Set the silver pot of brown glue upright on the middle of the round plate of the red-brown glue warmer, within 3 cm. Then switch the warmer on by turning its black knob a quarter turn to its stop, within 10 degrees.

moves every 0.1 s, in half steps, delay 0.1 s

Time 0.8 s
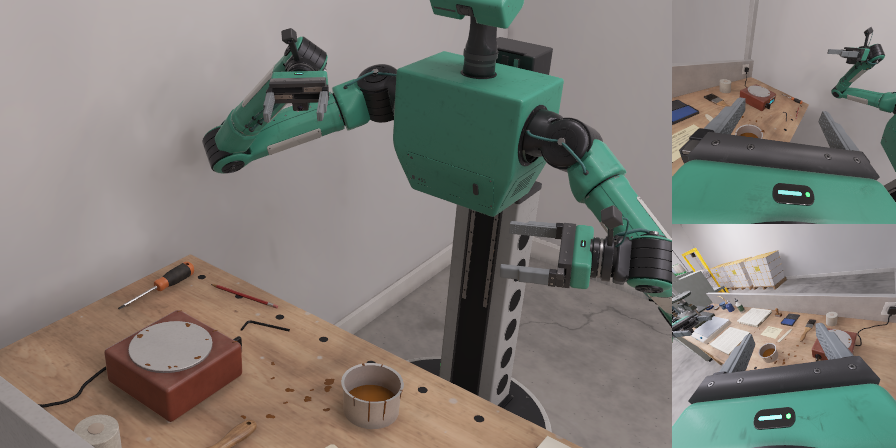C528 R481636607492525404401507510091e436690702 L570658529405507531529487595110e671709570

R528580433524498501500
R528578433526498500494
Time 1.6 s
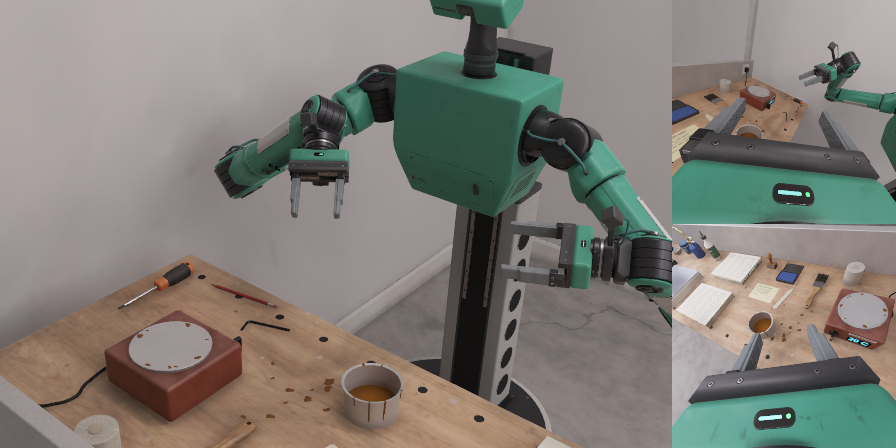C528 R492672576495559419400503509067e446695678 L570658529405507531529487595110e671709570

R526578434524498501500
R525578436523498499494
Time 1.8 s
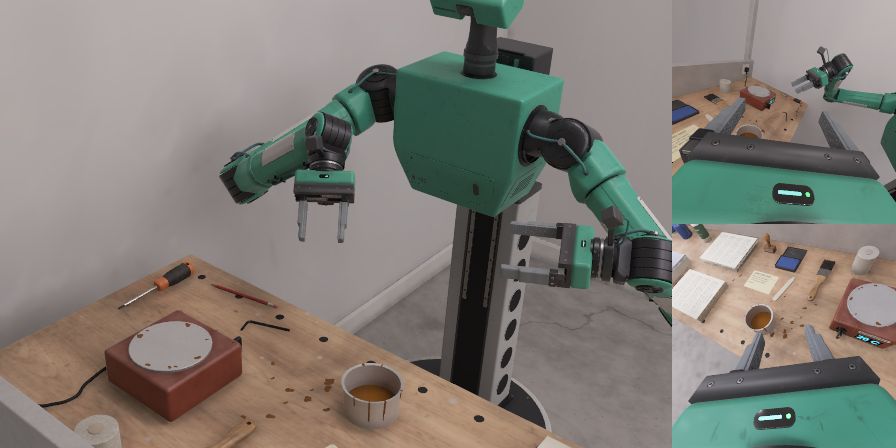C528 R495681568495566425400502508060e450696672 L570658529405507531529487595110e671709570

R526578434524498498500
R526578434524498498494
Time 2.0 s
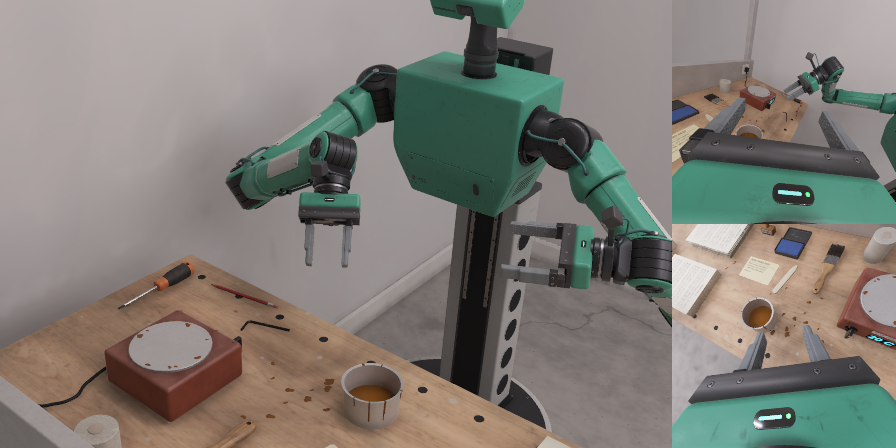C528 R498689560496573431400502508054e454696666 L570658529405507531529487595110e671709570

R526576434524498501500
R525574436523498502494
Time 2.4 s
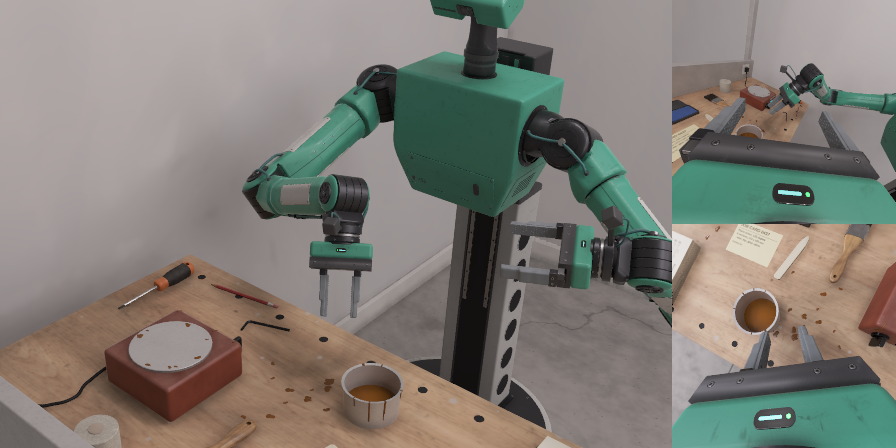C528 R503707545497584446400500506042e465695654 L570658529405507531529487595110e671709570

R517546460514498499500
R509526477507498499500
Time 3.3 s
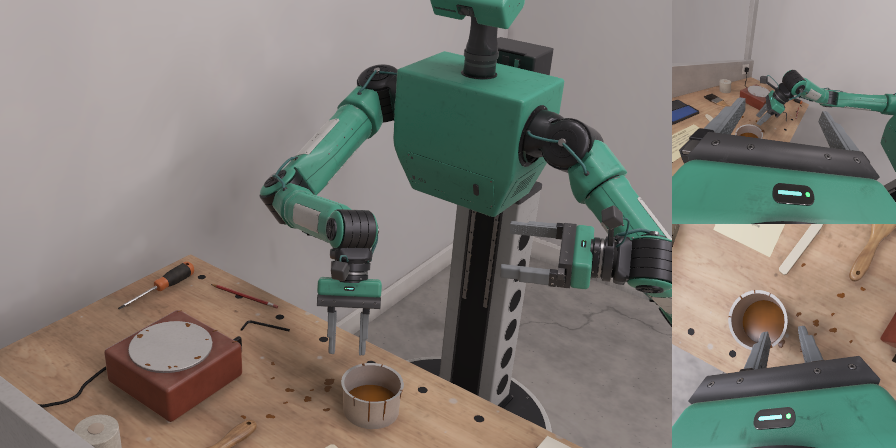C528 R507717536497589455400500505042e476693644 L570658529405507531529487595110e671709570

hold
R499496506
hold
R499496506
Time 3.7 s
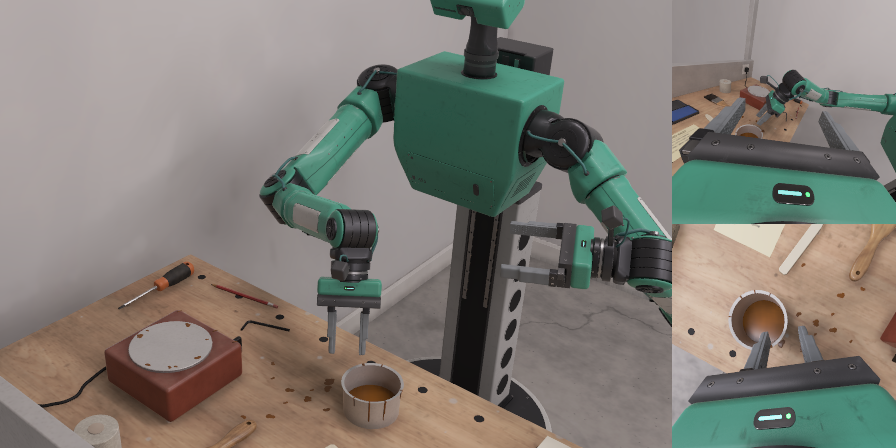C528 R507716536497589455400500505042e476693645 L570658529405507531529487595110e671709570

hold
hold
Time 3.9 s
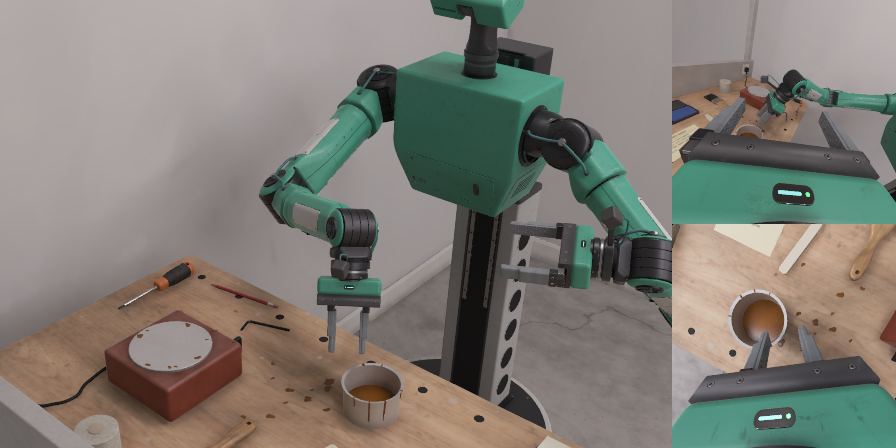C528 R507716537497589455400500505042e475693645 L570658529405507531529487595110e671709570

hold
R499508496
R500522487500500500493
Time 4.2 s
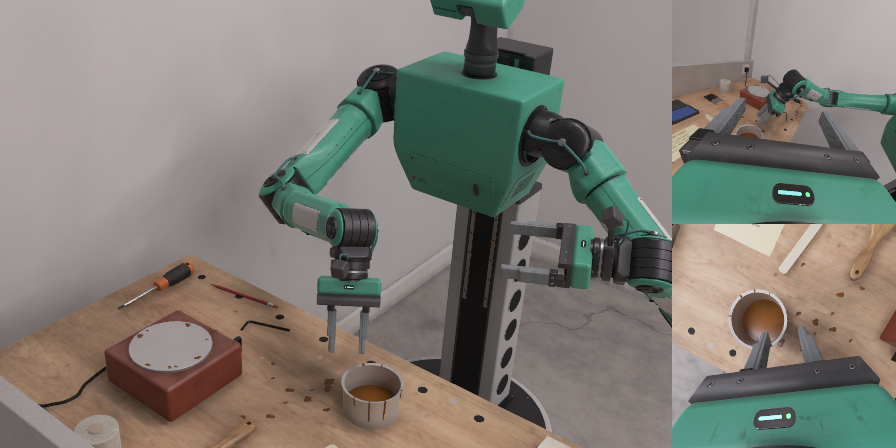C528 R507716537497589455400500505042e475693645 L570658529405507531529487595110e671709570

R501538479
R498546473500500500494
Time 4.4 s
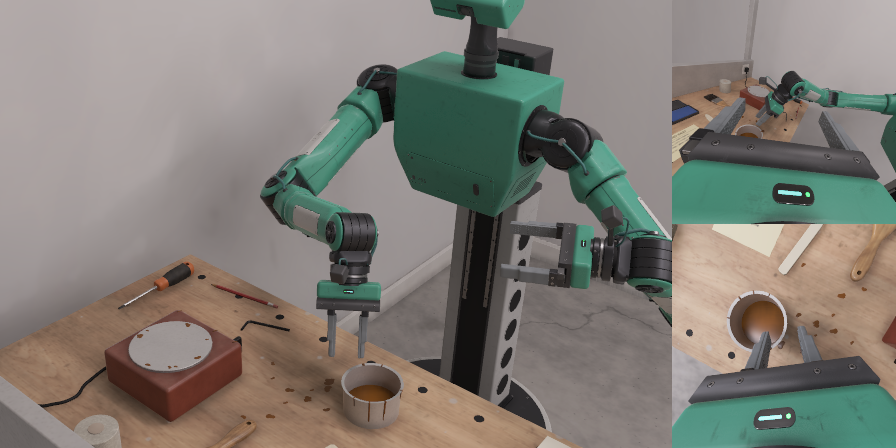C528 R507719535498590455400500505035e477693644 L570658530405507531529487595110e671709570

R497548474
R498546478
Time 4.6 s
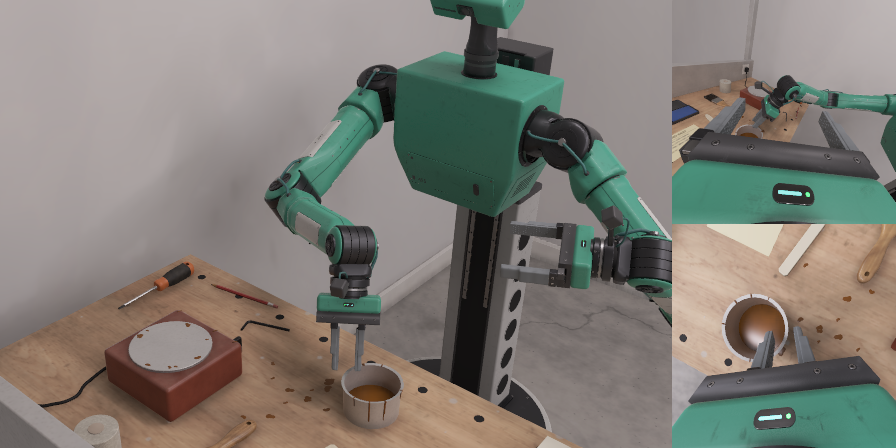C528 R507724532498590456400500505029e479694643 L570658529405507531529487595110e671709570

R499536486
R500524490
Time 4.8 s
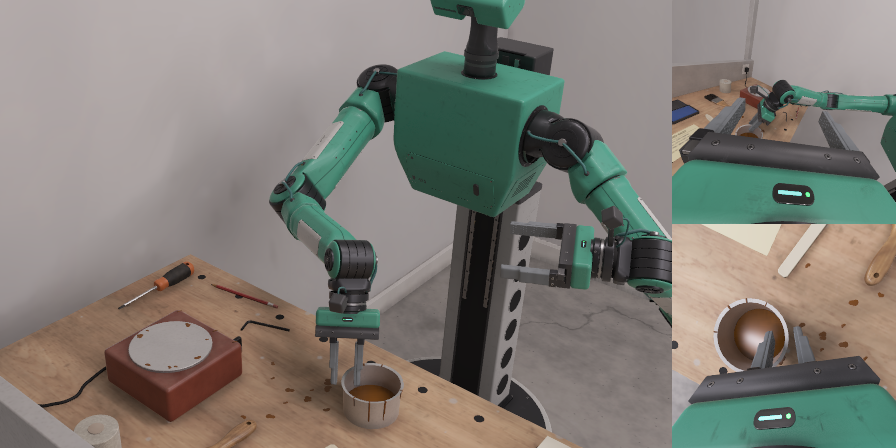C528 R506730529498590456400500505029e482695642 L570658529405507531529487595110e671709570

R499512496
hold
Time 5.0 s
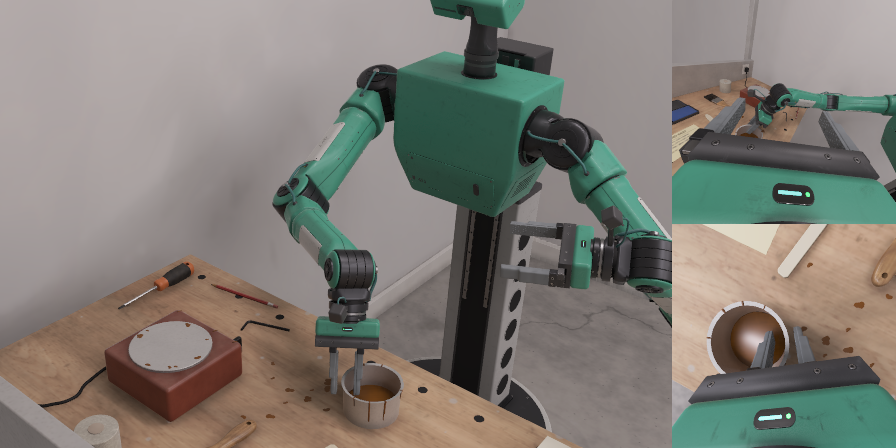C528 R506733527498590456400500505029e483696641 L570658529405507531529487595110e671709570

hold
R500496503500500500471
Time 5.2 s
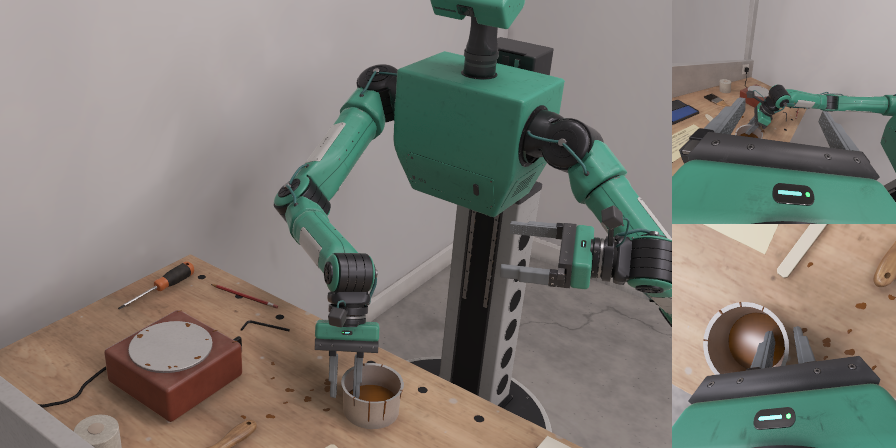C528 R506733527498590456400500505029e484696641 L570658529405507531529487595110e671709570

hold
hold
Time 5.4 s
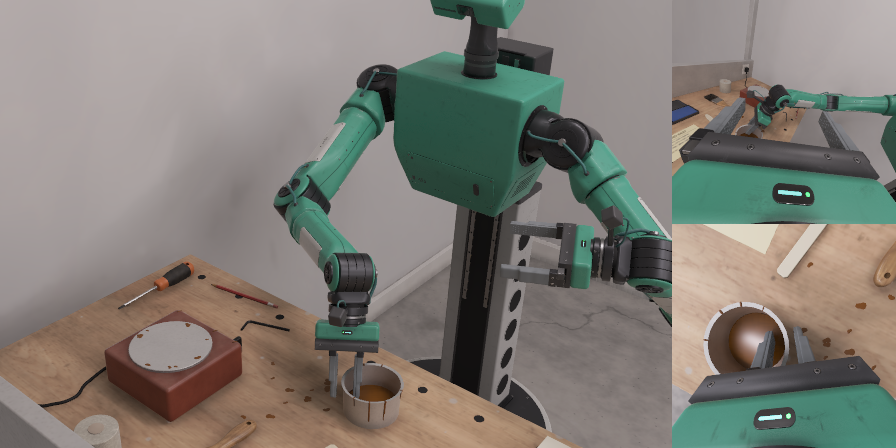C528 R506733527498590456400500505025e484696641 L570658530405507531529487595110e671709570

hold
hold
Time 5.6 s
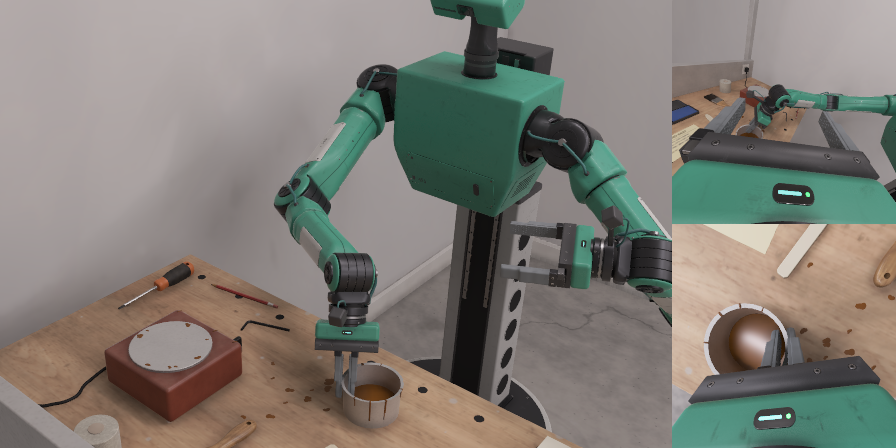C528 R506733527497590456400500505010e484696641 L570658529405507531529487595110e671709570

hold
R501484504
R498468504
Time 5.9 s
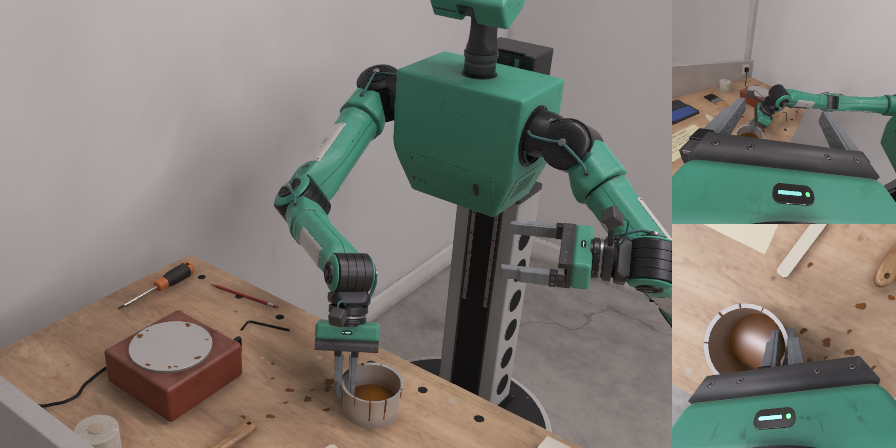C528 R506733527497590456400500505010e484696641 L570658529405507531529487595110e671709570

R495448504e499482493
R489434506e496476493
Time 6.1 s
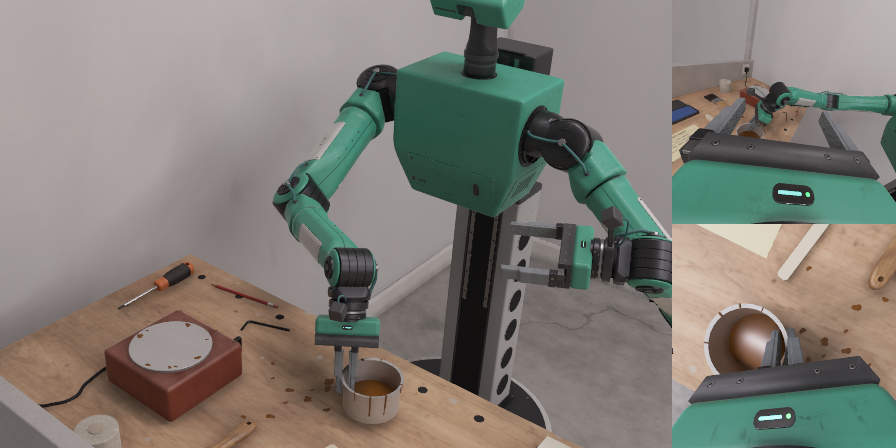C528 R506729527497590456400499505010e483695641 L570658529405507531529487595110e671709570

R482432510
R475440510
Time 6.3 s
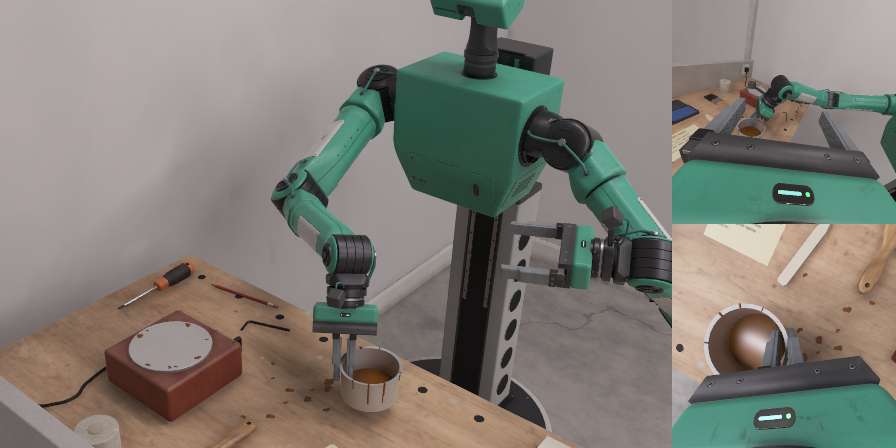C528 R505722527497590456400499505010e482692640 L570658529405507531530487595110e671709570

R475456510
R484470508
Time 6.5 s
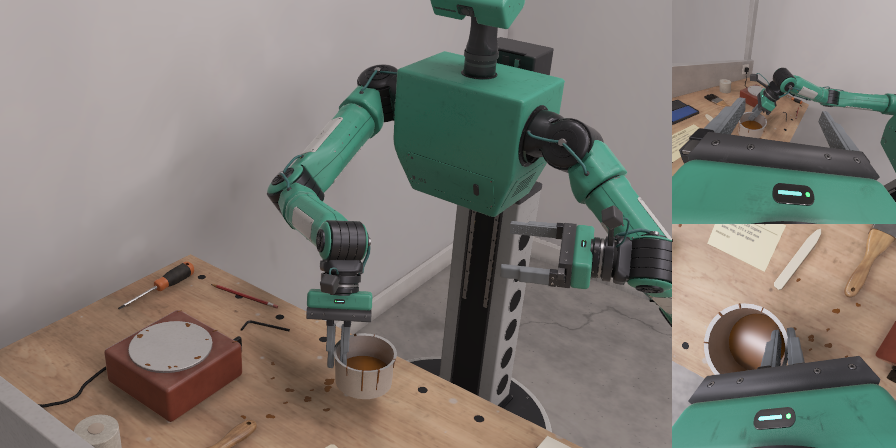C528 R502717528497590456400499505010e480689640 L570658529405507531529487595110e671709570

R492484506
hold
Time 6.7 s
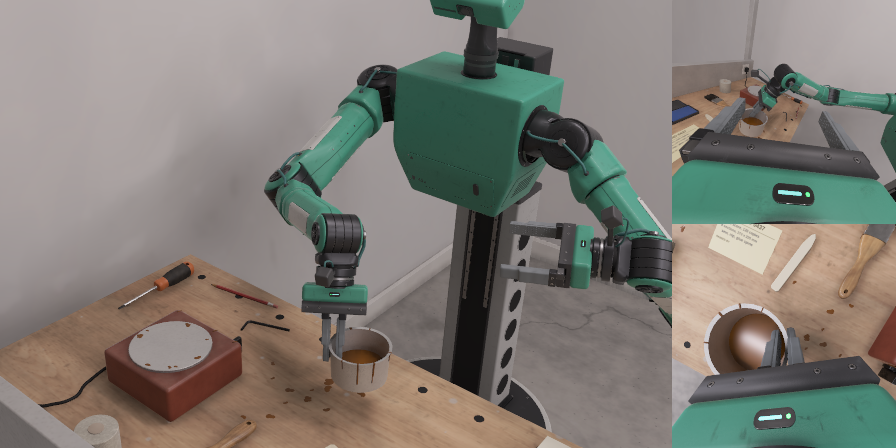C528 R500715529497590456400499505010e479688641 L570658529405507531529487595110e671709570

hold
hold
R486490509500502497500
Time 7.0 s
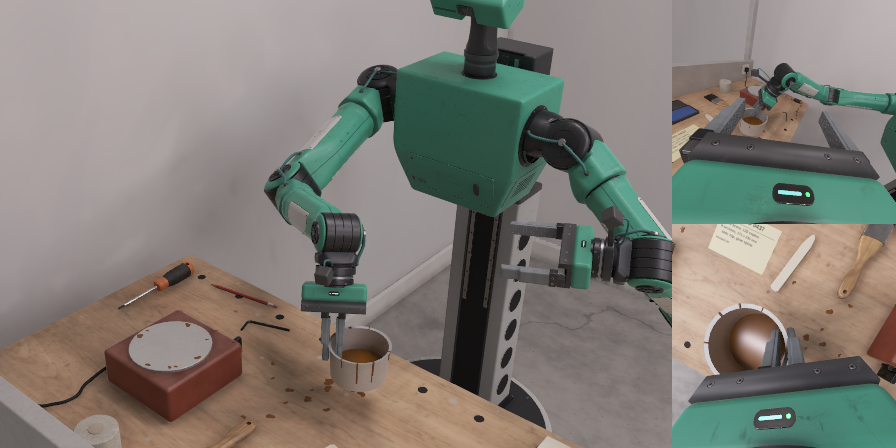C528 R500714529497590456400499505010e479688641 L570658529405507531529487595110e671709570

R471484511500506497500
R447478518499508498500
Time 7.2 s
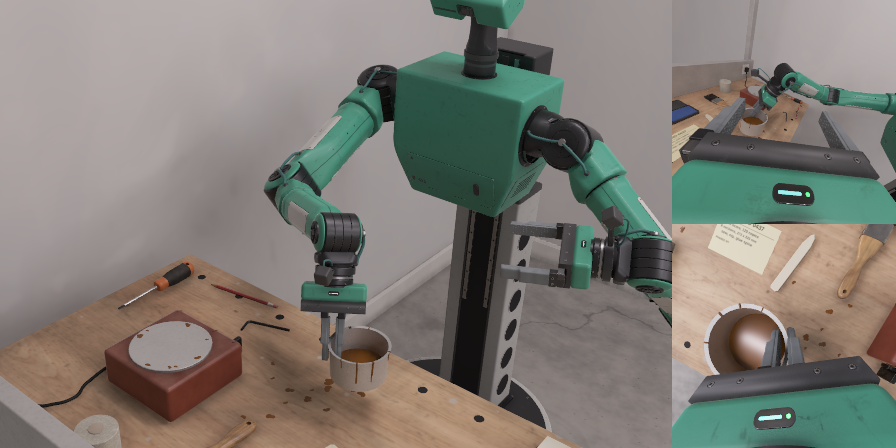C528 R499714529497590456400500506010e478688641 L570658529405507531529487595110e671709570

R433472522499510498500
R415466526499514498500
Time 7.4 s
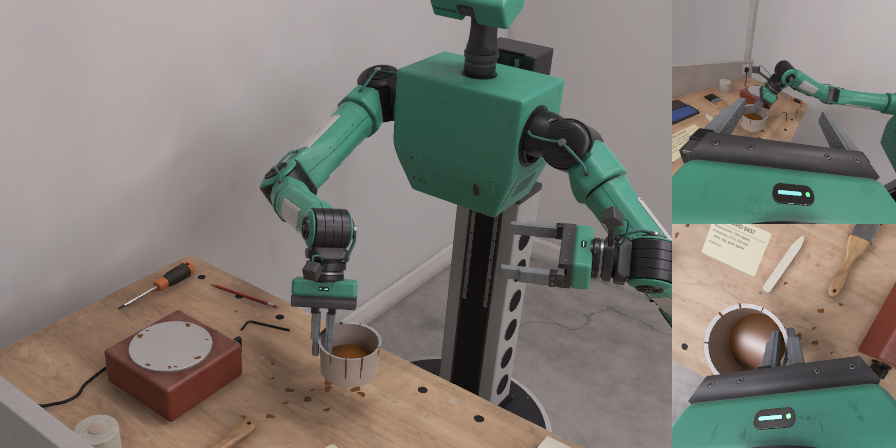C528 R494712530496590456400500509010e475687643 L570658529405507531530487595110e671709570

R406466528499516498500
R399470532500516500500e465488524
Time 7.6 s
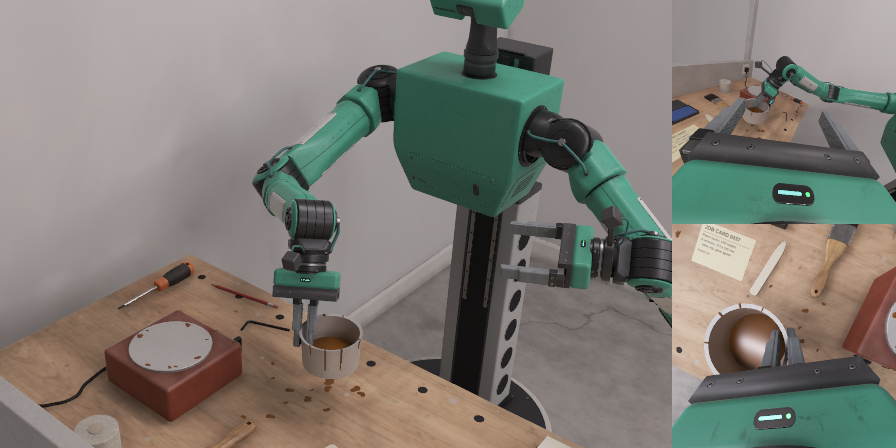C528 R485709533494590456401500514010e471685645 L570658529405507531529487595110e671709570

R401474530500516500500e469490523
R399478532499516498500e469490523
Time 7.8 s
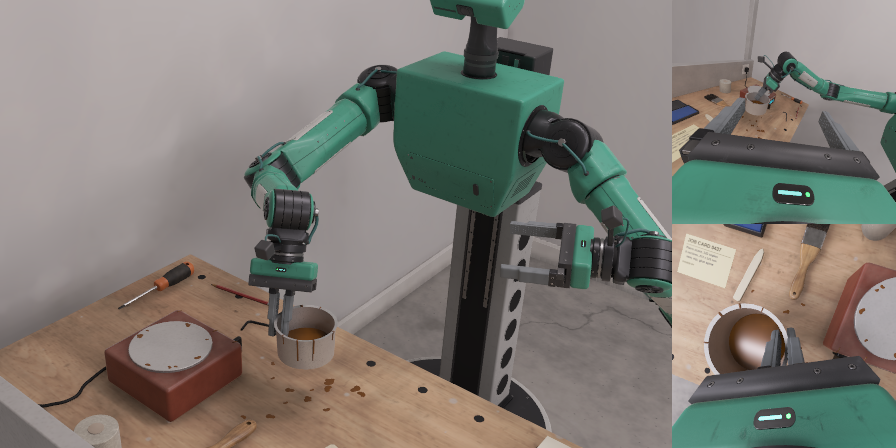C528 R474706536492590457402500520010e466684648 L570658529405507531529487595110e671709570

R399482532499516498500
R396486531500518500500
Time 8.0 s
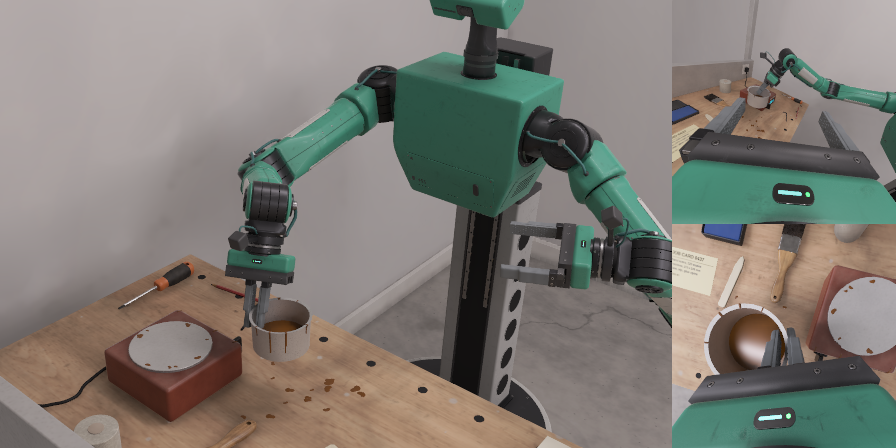C528 R463704539489590457403501525010e463683651 L570658529405507531529487595110e671709570

R397490533500518500500
R397494533499516498500
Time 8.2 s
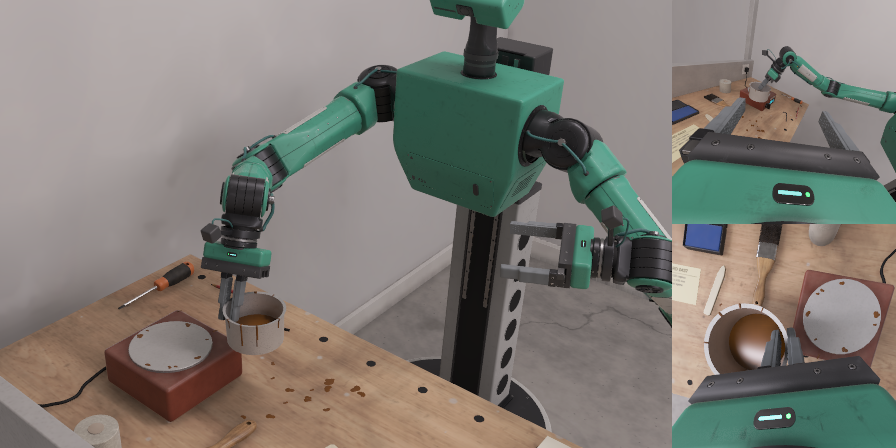C528 R452703542486590458405501532010e459682654 L570658529405507531529487595110e671709570

R397498533499516498500
R399498532499516498500
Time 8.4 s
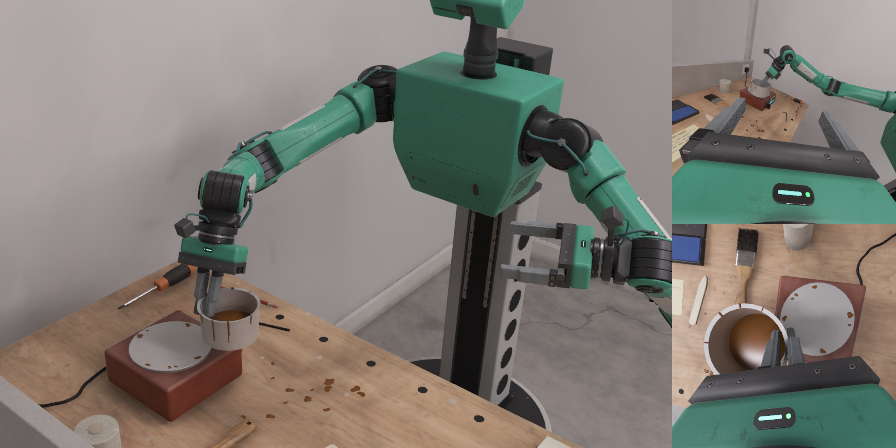C528 R440703545484590459407501538010e456680657 L570658529405507531529487595110e671709570

R403500531498516501500
R421514527498514501500
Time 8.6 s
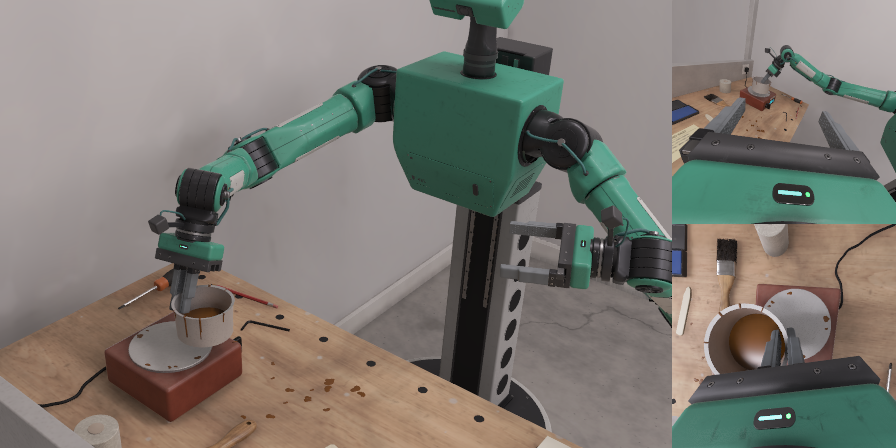C528 R429703548482590460410501543010e454679659 L570658529405507531529487595110e671709570

R441530520500510500500
R467534514
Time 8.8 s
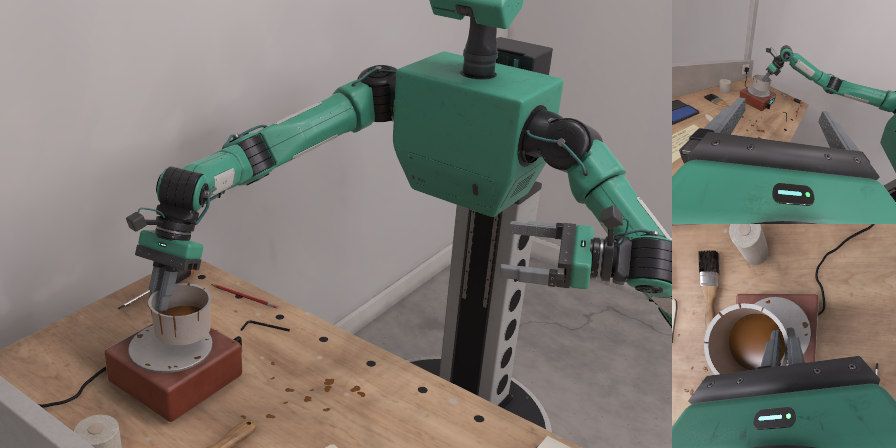C528 R420705550479590461412501548010e453678660 L570658530405507531529487595110e671709570

R488526507499502498500
R499512506
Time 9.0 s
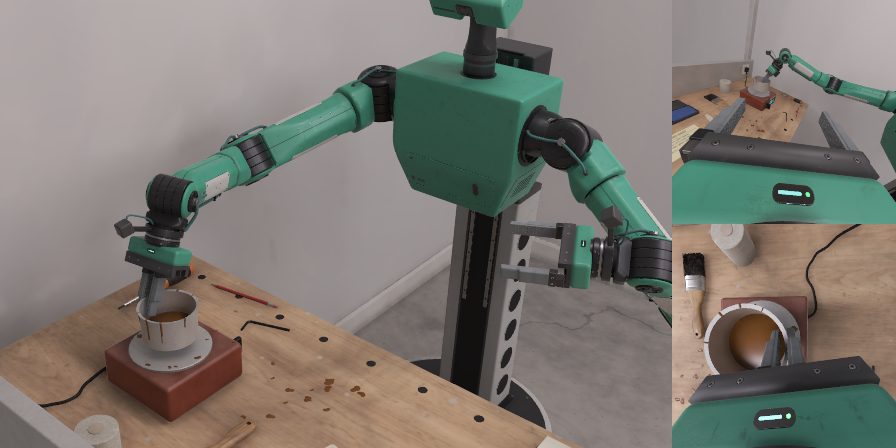C528 R415709552479590462413501550010e452679661 L570658529405507531529487595110e671709570

hold
R503496503
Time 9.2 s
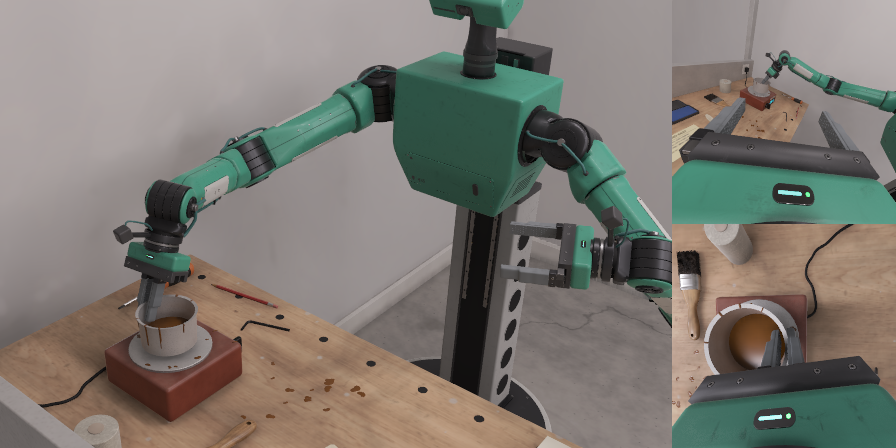C528 R415711552479590462414501550010e452680661 L570658529405507531529487595110e671709570

hold
hold
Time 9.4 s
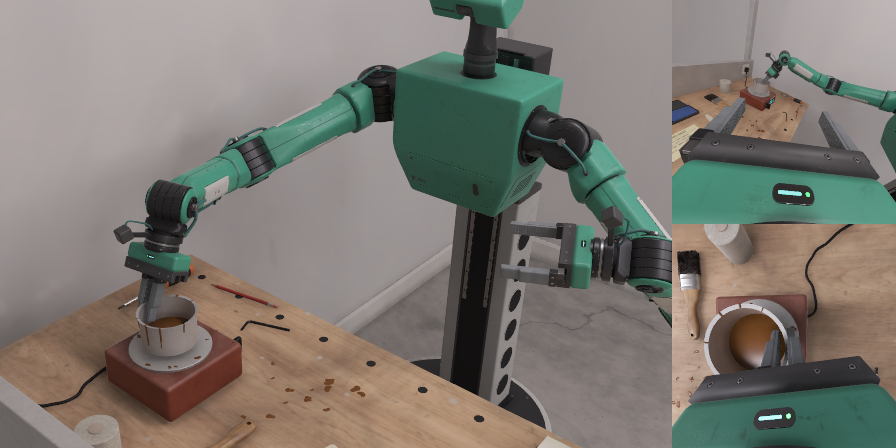C528 R415711552479590462414501550010e452680661 L570658529405507531529487595110e671709570

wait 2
R503494503
hold
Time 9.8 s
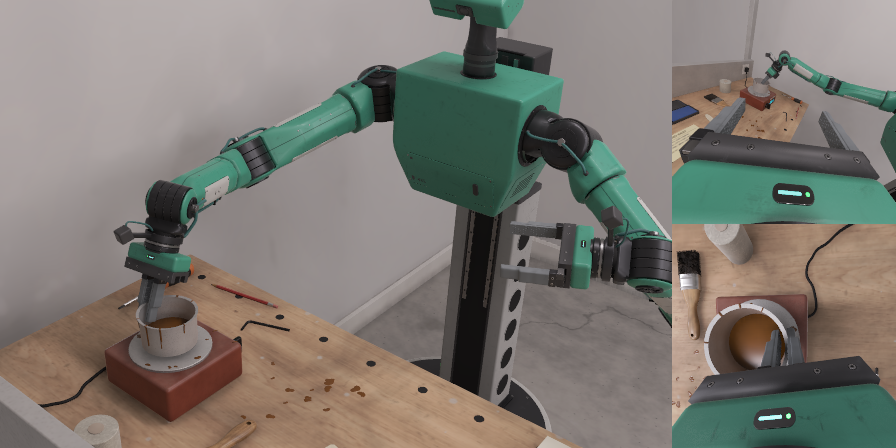C528 R415711552479590462414501550010e452680661 L570658529405507531529487595110e671709570

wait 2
R501498504
R503502503
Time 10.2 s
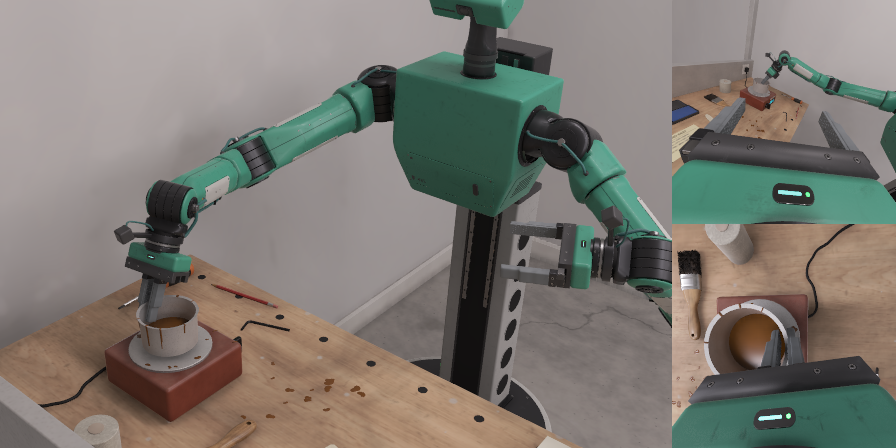C528 R415711552479590462414501550010e453680661 L570658529405507531529487595110e671709570

R501504502
R501504502
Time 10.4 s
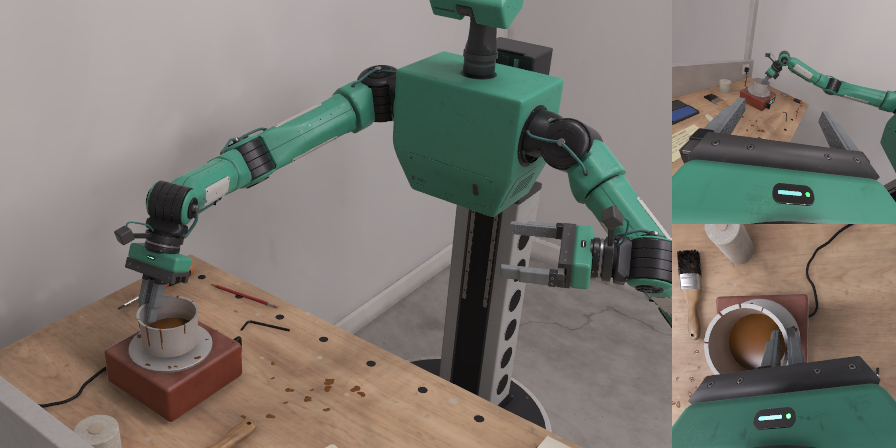C528 R416712551479590461414501550010e453681661 L570658529405507531529487595110e671709570

R503506503
R501506504
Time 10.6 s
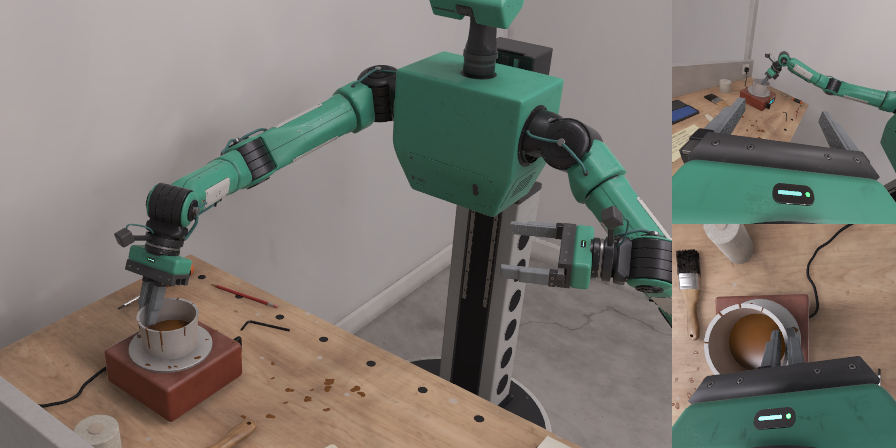C528 R416712551479590461414501550010e453681661 L570658529405507531529487595110e671709570

R501496504
hold
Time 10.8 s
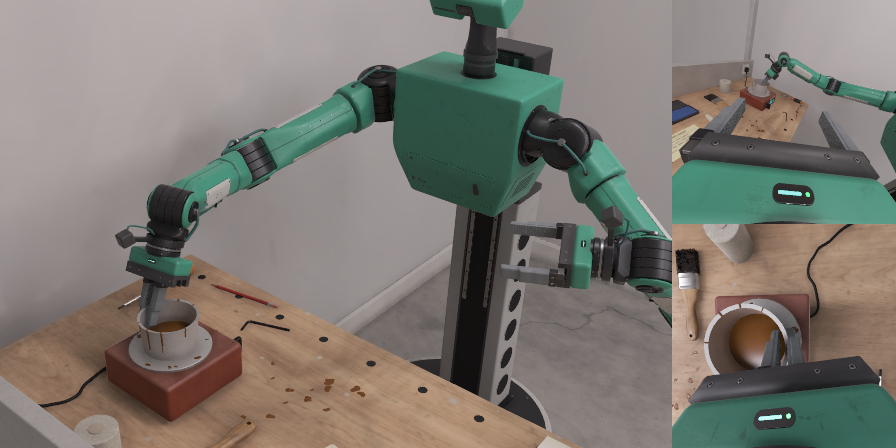C528 R416713551478590461414501550010e453681661 L570658530405507531529487595110e671709570

hold
hold
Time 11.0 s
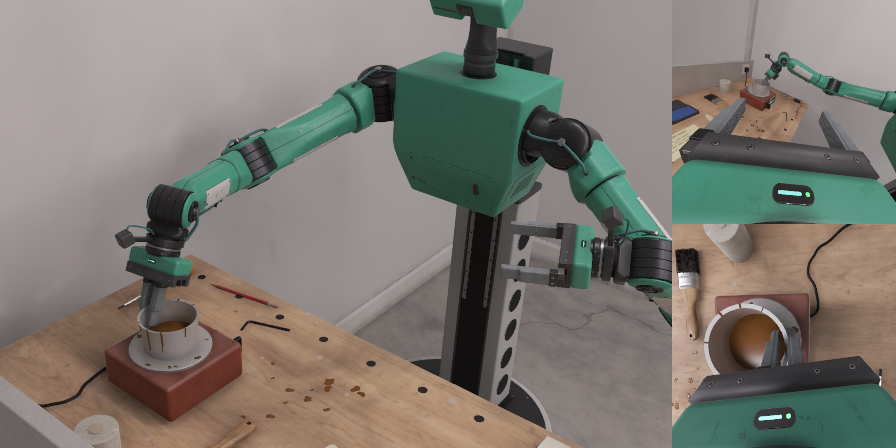C528 R416713551479590462414501550010e453681661 L570658529405507531529487595110e671709570

hold
hold
R501496504497500500521 L491504508500496497500
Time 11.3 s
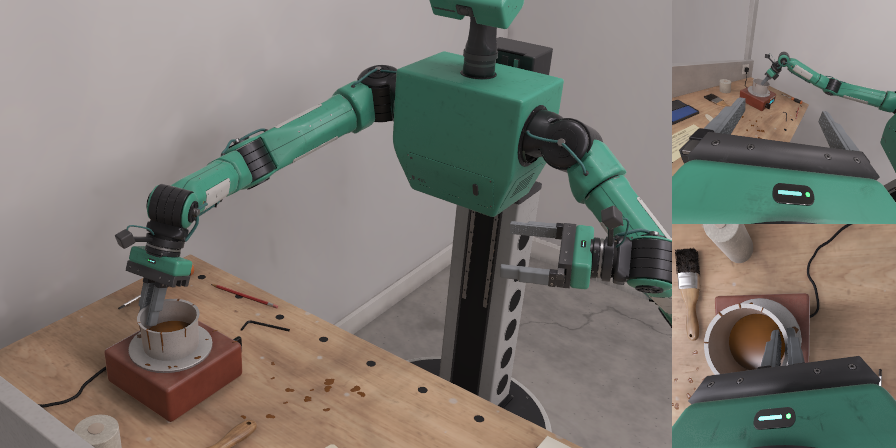C528 R416713551479590462414501550010e453681661 L570658529405507531529487595110e671709570

R501496504498500501500 L479512512501492492492
R501484507 L463522518500488484500
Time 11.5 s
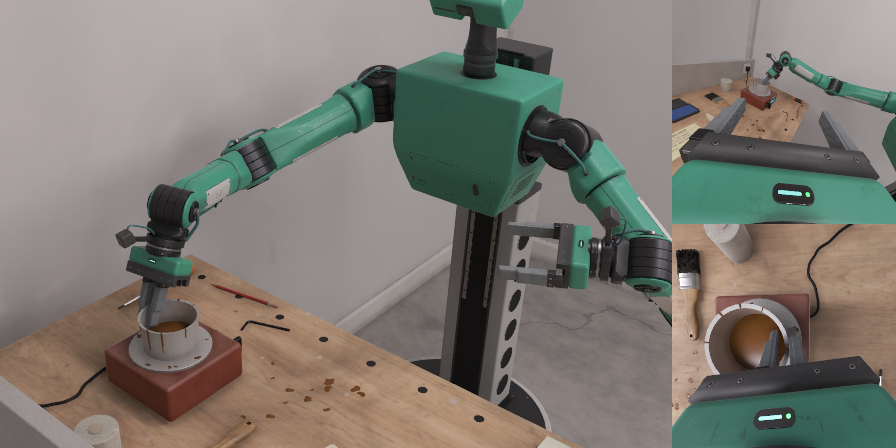C528 R416713551478589461414501550024e453681661 L569659530405509529527486595108e672709570

R505470512 L451530522502484480493
R507450518 L441536526502478477500
